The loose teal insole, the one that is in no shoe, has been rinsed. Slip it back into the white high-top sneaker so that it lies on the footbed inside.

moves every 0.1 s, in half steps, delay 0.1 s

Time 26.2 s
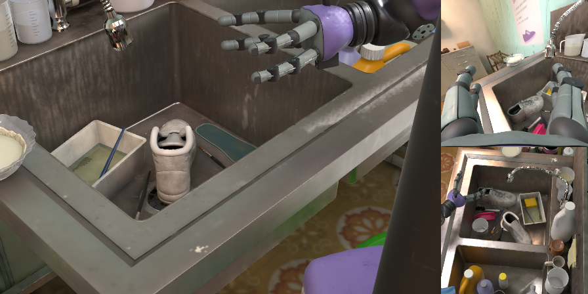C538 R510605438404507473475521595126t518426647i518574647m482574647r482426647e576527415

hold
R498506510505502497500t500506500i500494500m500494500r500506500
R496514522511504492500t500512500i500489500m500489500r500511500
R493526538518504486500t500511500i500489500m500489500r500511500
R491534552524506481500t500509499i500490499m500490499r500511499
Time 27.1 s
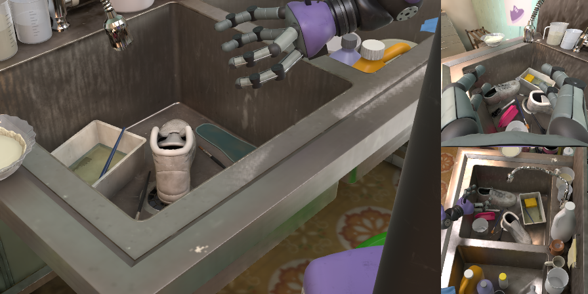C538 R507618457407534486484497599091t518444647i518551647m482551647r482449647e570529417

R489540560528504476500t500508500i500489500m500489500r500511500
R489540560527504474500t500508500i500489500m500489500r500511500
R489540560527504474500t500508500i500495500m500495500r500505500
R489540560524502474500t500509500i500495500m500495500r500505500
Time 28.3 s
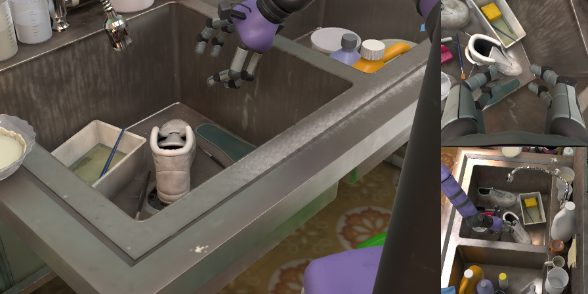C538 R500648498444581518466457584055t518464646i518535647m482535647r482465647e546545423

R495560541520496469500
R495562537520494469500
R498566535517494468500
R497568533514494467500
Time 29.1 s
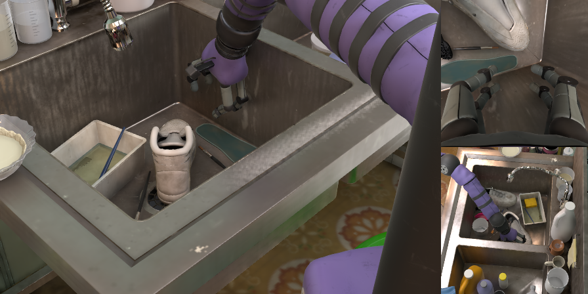C538 R500677515483592536437462568056t518464646i518536647m482536647r482464647e523575423

R500528513506498486500
hold
hold
R499500498
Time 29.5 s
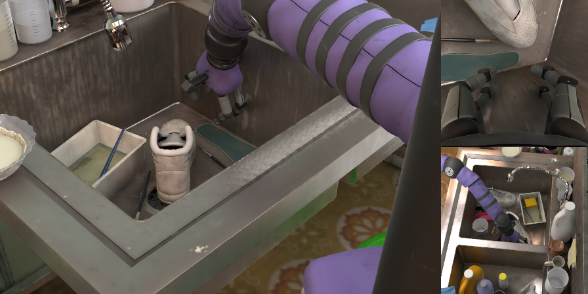C538 R500680517489592538434464566056t518464646i518536647m482536647r482464647e520580422

hold
hold
hold
R504520500
R508542503
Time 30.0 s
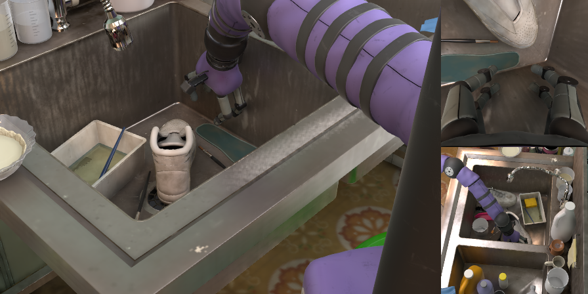C538 R500681517488592538435464566056t518464646i518536647m482536647r482464647e521582423

R511552503e505546504
R510546502
R504528500
hold
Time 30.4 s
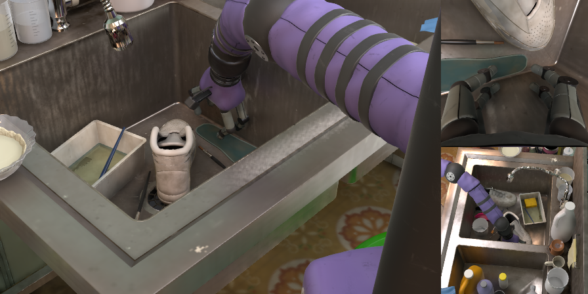C538 R502691517489592538435464567056t518464646i518536647m482536647r482464647e522590424

hold
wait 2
R500500500
R500504500
R500508500
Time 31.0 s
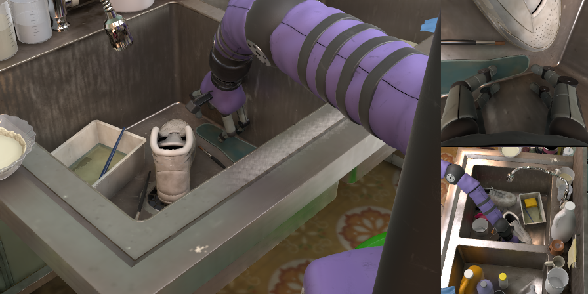C538 R502692517488592538435464566056t518464646i518536647m482536647r482464647e522591424

R500508500
R502510499
R502510499
R500508500
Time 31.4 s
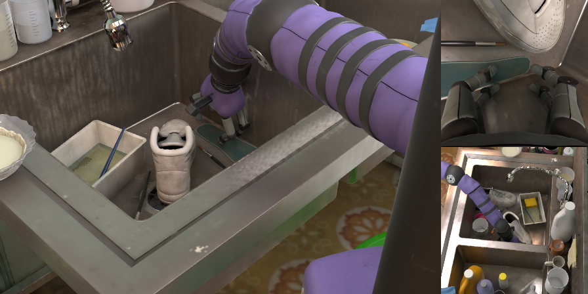C538 R502694517489592538435464567056t518464646i518536647m482536647r482464647e523593424

R498508501
R500512500
R502498499
Rt500497501
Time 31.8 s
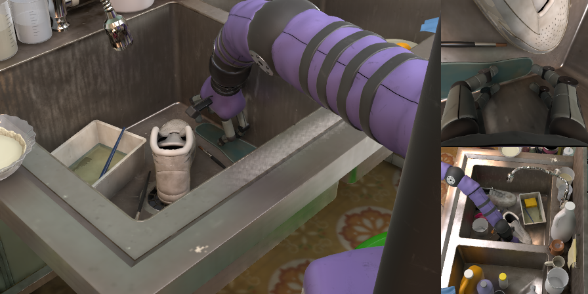C538 R502695517489592538434464567054t518467646i518536647m482536647r482464647e523593424

Rt500497501
Rt500499501
hold
hold
R502502495498500496500t500498500
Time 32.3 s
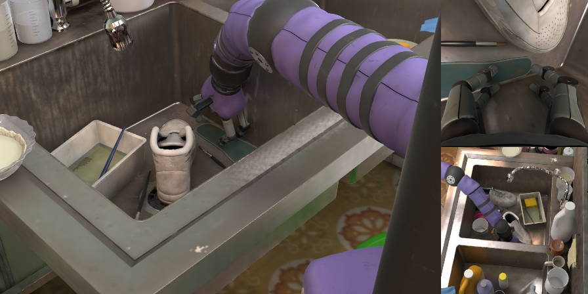C538 R502694517489592538435464567055t518465647i518536647m482536647r482464647e523593424

R504504491497500495500
R509506484494500492500
R514506479491500491500
R516506478490500489500
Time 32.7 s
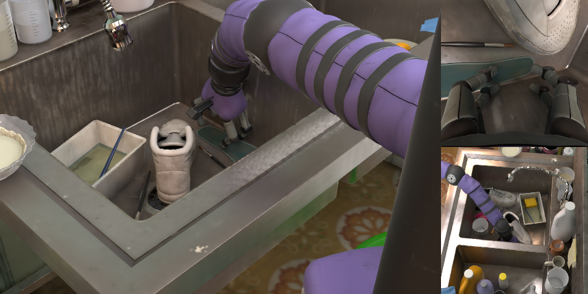C538 R504695514494594534433471568054t518466646i518536647m482536647r482464647e521593423

R516506478490500489500t500496501
R515506476490500489500
R517506477490502489500
R517508477490502489500t500496500
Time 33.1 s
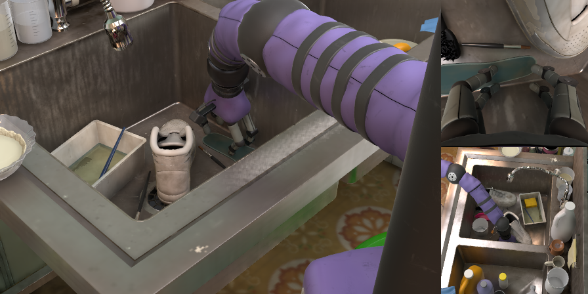C538 R507696509501596526431482570056t518464647i518536647m482536647r482464647e519593422

R516508478490500489500
R513506482491500491500
R510506485494500494500
Rt501499501
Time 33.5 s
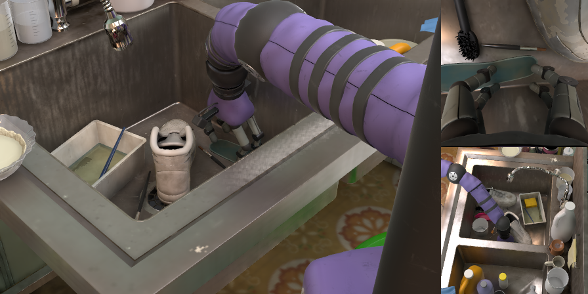C538 R510697505507598520430491571058t518463646i518536647m482536647r482464647e519594421

R503502496499500498500
hold
hold
Rt500499500
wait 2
R501500502496494497500
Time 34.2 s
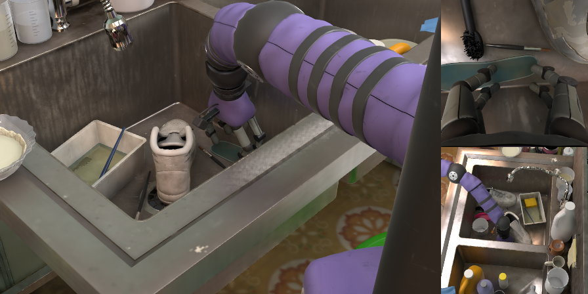C538 R511697505508598520430492571057t519463647i518536647m482536647r482464647e518594421

R503500505493490495500t499500500
R506504508494488494500
R506508506495490496500t500501500
R502506504496494497500
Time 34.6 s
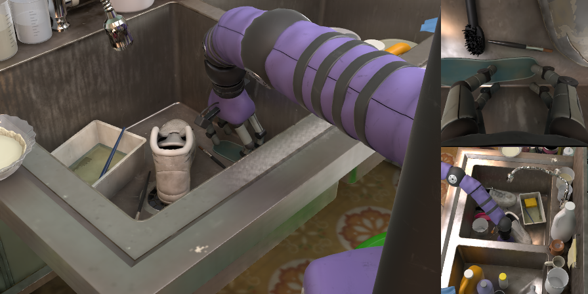C538 R512697506511598516425498566057t518463647i518536647m482536647r482464647e522599423

hold
Rt500501500
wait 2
R500506500
Ri500499500
R503508501t500501500
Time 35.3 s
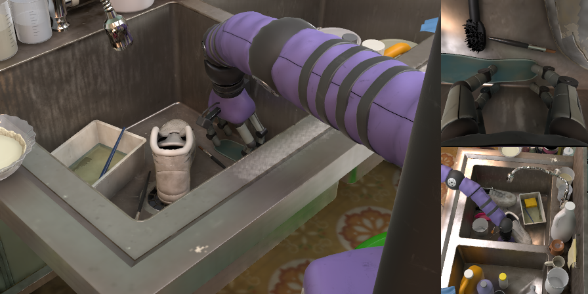C538 R512697506512598515423499564057t519464647i518536646m482536647r482464647e524601424

hold
hold
R500508500
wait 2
Rt500503500i500497500m500497500r500503500
Rt500508500i500492500m500492500r500508500
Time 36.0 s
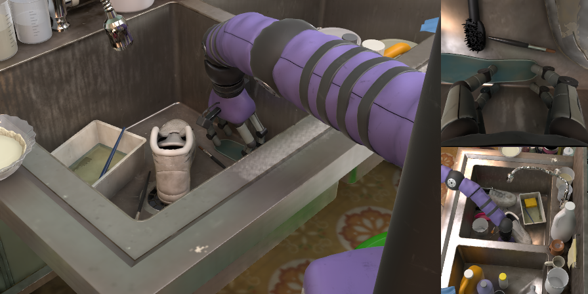C538 R512698506511598515423499564056t519464646i518536646m482536647r482464647e524601424

R502510499t500512500i500488500m500488500r500512500
Rt500512500i500488500m500489500
R500510500t500513497i500481495m500481495r500519495
Rt500526490i500463484m500464483r500536483
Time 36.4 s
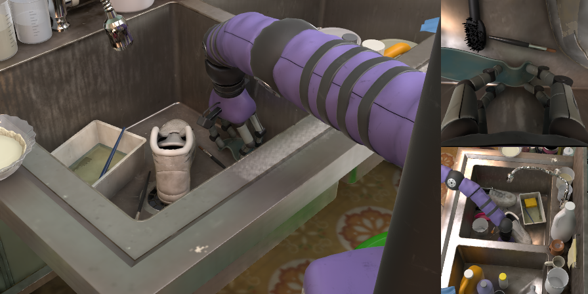C538 R512698506511598515423499564031t518476646i518524646m482522646r482478646e524601424

Rt500533484i500455474m500456473r500545473
Rt500522490i500470484m500470484r500530483
Rt500512496i500484494m500481493r500520491
R500504500t500506499i500492499m500489498r500512497
Rt500502501i500498501m500495500r500507499
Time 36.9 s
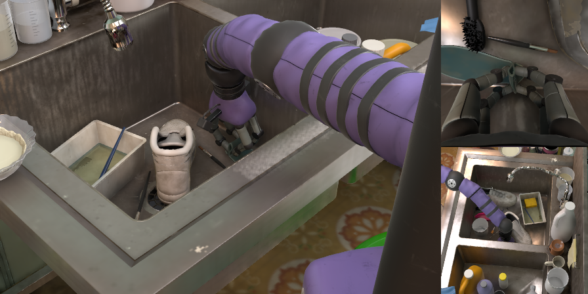C538 R512698506511598515423499564003t518488642i518507641m482508641r482490642e524602424

Rt500501502i500500502m500498501r500505500
Rt500500501i500502502m500500501r500503500
Rt500499501i500503502m500500501r500501500
Rt500498502m500501501r500501500
